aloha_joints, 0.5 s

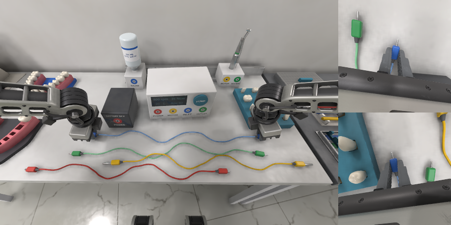R joints 92 55 -124 107 -112 77 -31, 392 -345 17, 0 -36 -93, -100 1 0, 14. L joints 93 54 -124 114 -117 69 -21, 396 288 19, 14 22 -96, 99 -1 14, 14. Torso joints 415. Base. Head 0 50. Camera 116 0 483, 64 0 -77, 0 -100 0
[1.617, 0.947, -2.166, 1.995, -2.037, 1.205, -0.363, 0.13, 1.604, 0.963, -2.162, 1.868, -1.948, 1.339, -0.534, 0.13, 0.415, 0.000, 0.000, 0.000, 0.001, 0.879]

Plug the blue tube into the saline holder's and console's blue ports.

[1.651, 0.972, -2.158, 2.029, -2.018, 1.230, -0.399, 0.00, 1.634, 0.984, -2.156, 1.901, -1.942, 1.363, -0.562, 0.00, 0.415, 0.000, 0.000, 0.000, 0.001, 0.879]
